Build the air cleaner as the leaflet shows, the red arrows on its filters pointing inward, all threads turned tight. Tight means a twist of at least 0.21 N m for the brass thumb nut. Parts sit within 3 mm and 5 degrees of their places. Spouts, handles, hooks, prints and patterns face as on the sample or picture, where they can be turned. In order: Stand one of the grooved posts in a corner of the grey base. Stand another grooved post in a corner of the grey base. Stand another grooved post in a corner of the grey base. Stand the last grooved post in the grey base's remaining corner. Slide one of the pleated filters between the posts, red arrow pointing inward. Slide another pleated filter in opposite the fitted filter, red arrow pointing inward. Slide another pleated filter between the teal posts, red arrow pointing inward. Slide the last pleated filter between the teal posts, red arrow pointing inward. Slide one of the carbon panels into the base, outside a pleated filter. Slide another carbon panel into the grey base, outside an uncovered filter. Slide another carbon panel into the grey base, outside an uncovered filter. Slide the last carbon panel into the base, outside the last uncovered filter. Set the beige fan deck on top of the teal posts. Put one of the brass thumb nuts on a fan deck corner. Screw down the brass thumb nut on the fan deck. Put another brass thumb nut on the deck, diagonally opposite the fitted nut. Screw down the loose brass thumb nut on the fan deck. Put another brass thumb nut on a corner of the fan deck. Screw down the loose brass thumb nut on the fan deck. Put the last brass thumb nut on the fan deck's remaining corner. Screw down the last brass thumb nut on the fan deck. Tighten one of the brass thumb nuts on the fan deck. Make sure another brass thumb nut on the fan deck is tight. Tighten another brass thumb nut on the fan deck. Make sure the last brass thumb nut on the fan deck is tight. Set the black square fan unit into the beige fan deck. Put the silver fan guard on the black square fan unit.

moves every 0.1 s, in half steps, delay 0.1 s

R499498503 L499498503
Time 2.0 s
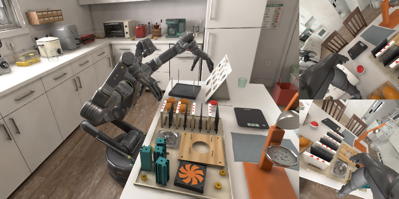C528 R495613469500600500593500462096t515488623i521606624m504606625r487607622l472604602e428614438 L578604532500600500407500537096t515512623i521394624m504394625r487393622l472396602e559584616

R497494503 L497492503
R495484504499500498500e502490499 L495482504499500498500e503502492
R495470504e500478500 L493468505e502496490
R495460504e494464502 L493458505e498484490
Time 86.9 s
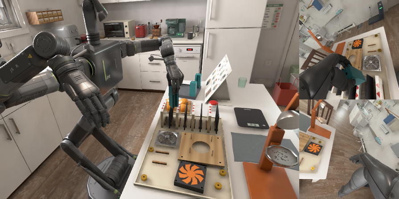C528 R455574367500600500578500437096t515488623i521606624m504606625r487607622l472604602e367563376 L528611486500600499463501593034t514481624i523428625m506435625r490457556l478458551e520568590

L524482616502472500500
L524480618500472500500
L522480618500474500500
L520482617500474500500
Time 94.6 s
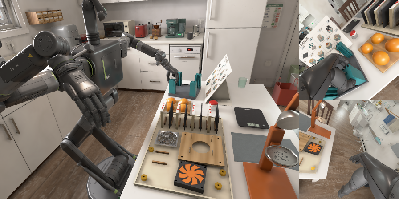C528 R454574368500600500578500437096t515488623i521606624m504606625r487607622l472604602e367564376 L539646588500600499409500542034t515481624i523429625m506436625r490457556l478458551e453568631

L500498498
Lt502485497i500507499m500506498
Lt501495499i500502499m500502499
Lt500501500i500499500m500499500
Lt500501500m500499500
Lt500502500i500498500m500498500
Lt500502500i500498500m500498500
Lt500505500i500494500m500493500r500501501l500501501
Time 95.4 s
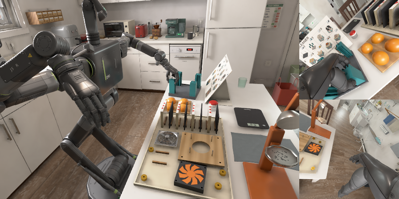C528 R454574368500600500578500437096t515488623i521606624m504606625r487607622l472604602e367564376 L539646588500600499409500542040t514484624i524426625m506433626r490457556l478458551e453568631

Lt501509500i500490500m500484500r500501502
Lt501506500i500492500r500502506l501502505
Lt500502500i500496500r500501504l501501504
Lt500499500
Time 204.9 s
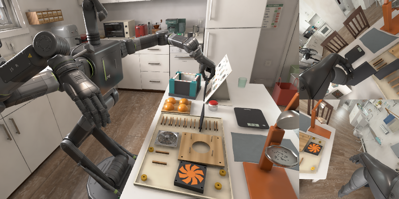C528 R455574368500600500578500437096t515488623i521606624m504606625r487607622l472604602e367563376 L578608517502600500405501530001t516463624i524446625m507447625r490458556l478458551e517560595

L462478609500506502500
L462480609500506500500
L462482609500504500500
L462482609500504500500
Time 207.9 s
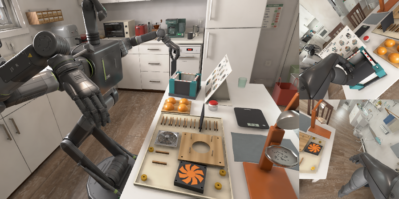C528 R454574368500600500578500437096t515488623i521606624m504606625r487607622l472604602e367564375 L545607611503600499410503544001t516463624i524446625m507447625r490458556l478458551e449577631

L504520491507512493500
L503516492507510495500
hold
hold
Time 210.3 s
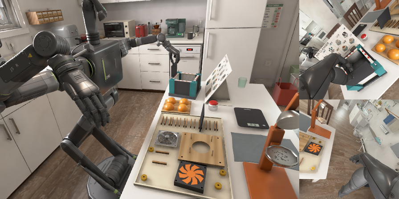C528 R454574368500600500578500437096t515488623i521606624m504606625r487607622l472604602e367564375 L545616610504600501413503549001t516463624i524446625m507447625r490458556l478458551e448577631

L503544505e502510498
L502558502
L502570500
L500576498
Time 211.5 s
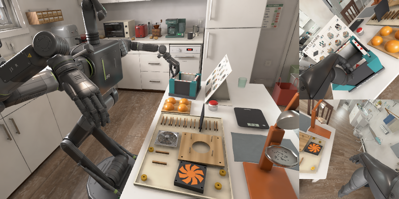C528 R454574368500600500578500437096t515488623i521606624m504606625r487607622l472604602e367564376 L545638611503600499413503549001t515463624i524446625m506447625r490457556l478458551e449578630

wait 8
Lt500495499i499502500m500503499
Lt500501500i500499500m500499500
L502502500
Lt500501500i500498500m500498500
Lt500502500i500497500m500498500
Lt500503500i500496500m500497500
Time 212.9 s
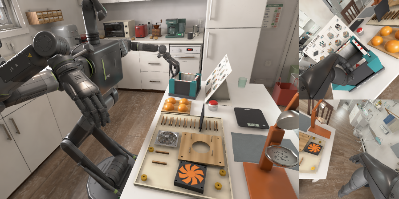C528 R454574368500600500578500437096t515488623i521606624m504606625r487607622l472604602e367564376 L545638611504600499413503549005t515465625i524445625m506445625r490457556l478458551e448578630

Lt500506499i500491500m500492500r500500503l500500502
Lt500504500i500489501r500501504l501502505
Li500490501m500492501r500504505l501503506
Li500492501m500495501r500502505l500501503
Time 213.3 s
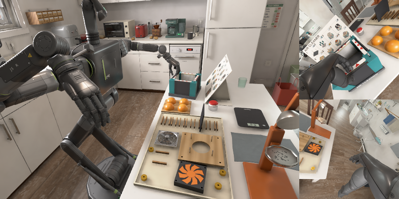C528 R454574368500600500578500437096t515488623i521606624m504606625r487607622l472604602e367564376 L545638611503600499413503549019t515471625i523436625m506437625r490459560l479460555e448578630

Lm500498501r500499504l500500502
Lr500499503l500500502
Li501499501r500500502
Li501500501
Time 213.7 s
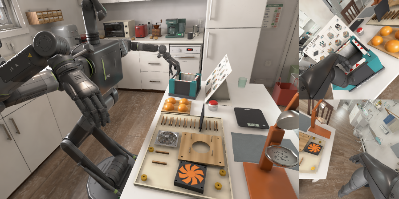C528 R454574368500600500578500437096t515488623i521606624m504606625r487607622l472604602e367564376 L545638611504600499413503549022t515471625i523432625m506436625r490459564l478460558e448578630

L500484498i501501501r500501501l500500501
L500460498i500501501
L504434487i500503500m500501500
L506420468l501501501
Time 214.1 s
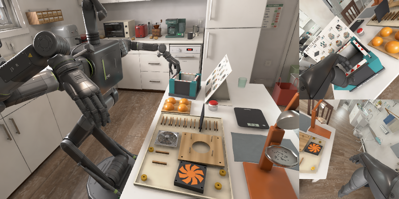C528 R455574368500600500578500437096t515488623i521606624m504606625r487607622l472604602e367564376 L545633611504600499413503549021t515471625i524433626m506435626r490460566l478460559e448577630

L511432439i500502499
L518458408500496502500e528490501
L524482388500494502500e545488500
L523494384500494502500e553488497
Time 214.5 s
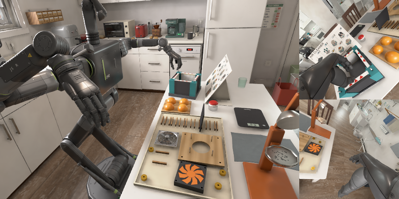C528 R454574368500600500578500437096t515488623i521606624m504606625r487607622l472604602e367564376 L548622597503600499412503547019t515471625i524436625m506436626r490460566l479461560e453575631

L522502384500494502500
L521504382500494500500
L521506384500492500500
L521506384500492502500
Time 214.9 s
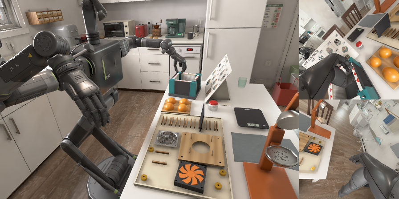C528 R454574368500600500578500437096t515488623i521606624m504606625r487607622l472604602e367564376 L552622571502600500410502543019t515471625i524436625m506436626r490460566l479461560e468571629

L523506384500492502500
L523506384498492500500
L523506384498492500500
L523506384500492502500e608476440
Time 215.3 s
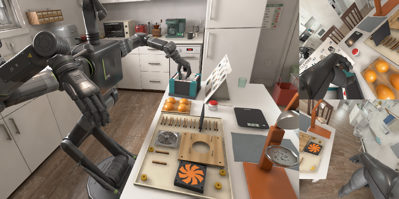C528 R455574368500600500578500437096t515488623i521606624m504606625r487607622l472604602e367564376 L556624550502600500408502539019t515471625i524436625m506436626r490460566l479461560e488566621

L523506384500492502500e604476429
L522506386500492500500e597480422
L521508384500494500500e593486411
L523506384500494500500
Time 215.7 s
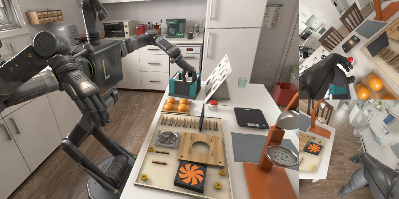C528 R454574368500600500578500437096t515488623i521606624m504606625r487607622l472604602e367564376 L560625527501600500406501534019t515471625i524436625m506436626r490460566l479461560e509562605

L523506384500492500500
L522508386500492502500
L522510386500494502500e558498392
Re500502500 L522512388498494500500e548500391
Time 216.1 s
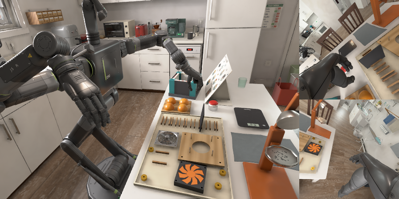C528 R455574368500600500578500437096t515488623i521606624m504606625r487607622l472604602e367563376 L564627503500600501404500529019t515471625i524436625m506436626r490460566l479461560e523562583

L518520396498494500500
L516534409500496500500
L513532435
L506538468
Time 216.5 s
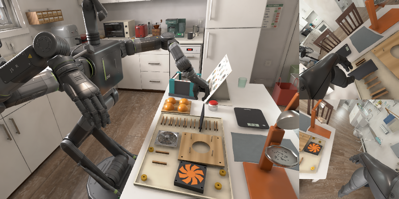C528 R455575367500600500578500437096t515488623i521606624m504606625r487607622l472604602e367564376 L568632482500600501404499526019t515471625i524436625m506436626r490460566l479461560e530565564

L503528494
L500514502
hold
L500500502
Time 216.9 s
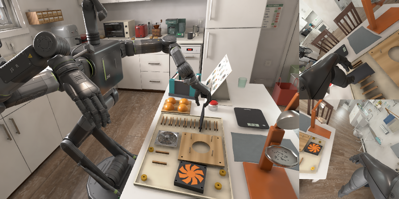C528 R455574368500600500578500437096t515488623i521606624m504606625r487607622l472604602e367564376 L568637480500600500404500526019t515471625i524436625m506436626r490460566l479461560e530567562

hold
hold
hold
hold
hold
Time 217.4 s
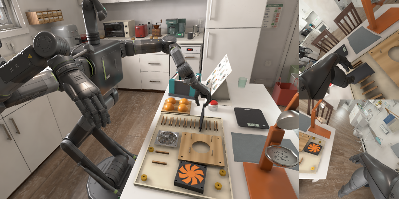C528 R455574367500600500578500437096t515488623i521606624m504606625r487607622l472604602e367564376 L568637480500600500404500526019t515471625i524436625m506436626r490460566l479461560e530568562

L499498504
L499498506
hold
hold
hold
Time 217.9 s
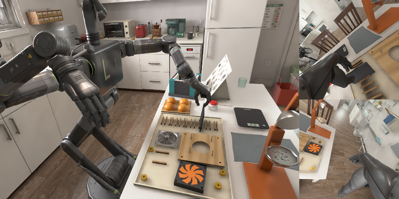C528 R455574367500600500578500437096t515488623i521606624m504606625r487607622l472604602e367564376 L568637481500600500404500526019t515471625i524436625m506436626r490460566l479461560e530568563

L514514500500498500500
L526530501500496500500e503512484
L522542502e503516482
L510536502
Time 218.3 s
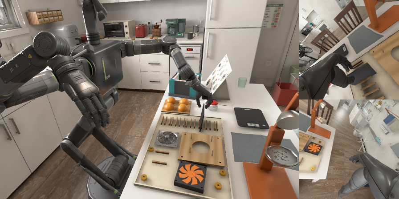C528 R455575367500600500578500437096t515488623i521606624m504606625r487607622l472604602e367564376 L572642480500600500403500525019t515471625i524436625m506436626r490460566l479461560e530570561

L502522500
L500508502
hold
hold
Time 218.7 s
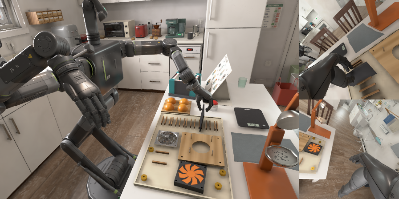C528 R455574367500600500578500437096t515488623i521606624m504606625r487607622l472604602e367564375 L572645480500600500403500525019t515471625i524436625m506436626r490460566l479461560e530571560

hold
Lt500496500i500503500m500504500
Lt500494500i500505500m500506500
Lt500494500i500505500m500506500
Lt500494500i500505500m500506500
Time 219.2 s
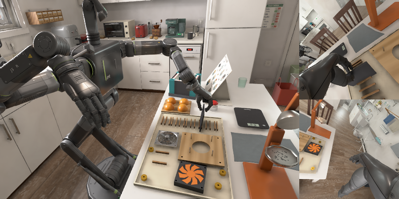C528 R455575367500600500578500437096t515488623i521606624m504606625r487607622l472604602e367564375 L572645480500600500403500525010t515466625i524440626m506442626r490460566l479461560e530571560

Lt500494500i500505500m500506500
Lt500494500i500506500m500506500
Lt500499499i500506500m500501499
Lt500494498i499501499m500504498
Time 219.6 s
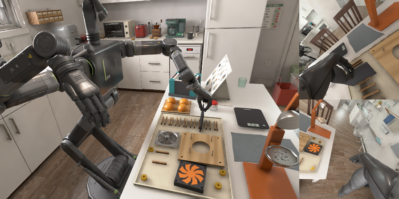C528 R455574367500600500578500437096t515488623i521606624m504606625r487607622l472604602e367564375 L572645480500600500403500525003t515463626i525445626m507445627r490460566l479461560e530571560

Lt500489496i499502498m499505497r500500499l500500499
Lt501484495i498503498m499507497r500500497l500500497
L502494502t501484495i499505498m499508496l501500497
L500472502i499506498r500500497
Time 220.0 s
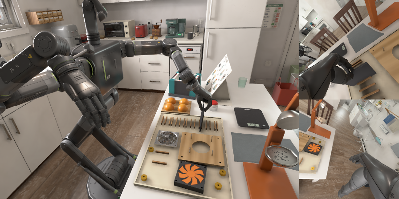C528 R455575367500600500578500437096t515488623i521606624m504606625r487607622l472604602e367564375 L572644481500600500403500525001t515461625i524445625m506445626r490460563l479461557e530571560

L500444502t502486495r500500497l501499497
L500416500
L501402506r500500497l500500498e495446515
L500404533500496500500r500500497l500500498
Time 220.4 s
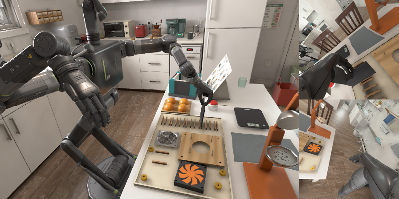C528 R455574367500600500578500437096t515488623i521606624m504606625r487607622l472604602e367564376 L572630481500600500403500525001t515461625i524445625m506445626r490460560l479460554e530564563

L503418565500492500500
L504442592500484500500
L506454605500476500500r500499498l500499498
Re500502500 L505466609500470500500e471482570
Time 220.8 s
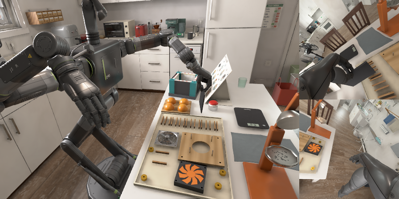C528 R455574368500600500578500437096t515488623i521606624m504606625r487607622l472604602e367563376 L573616500501600500401501512001t515461625i524445625m506446626r491460557l479460552e526558577

L505470611502468500500e470486566
L505474611502466500500t501486496r499498499l500499499e466488567
L505474611500466500500
L504476612500464500500
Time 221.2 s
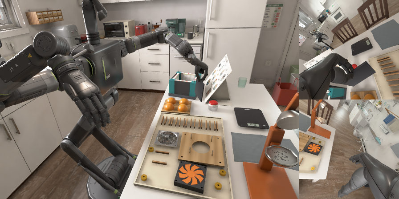C528 R455574367500600500578500437096t515488623i521606624m504606625r487607622l472604602e367563376 L573611522501600500401501488001t515461625i524445625m506446626r490458556l478458551e519555591

L504476612502464500500
L507476611502466500500
L506476613502466500500e458500552
L507476611500466500500e457498549
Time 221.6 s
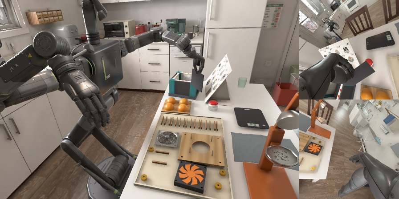C528 R455574368500600500578500437096t515488623i521606624m504606625r487607622l472604602e367563376 L574606545501600501407501464001t515461625i524445625m506446626r490458556l478458551e511556602

L505478611500466500500
L506480613502464500500
L506482613502464498500
L507482611500464498500
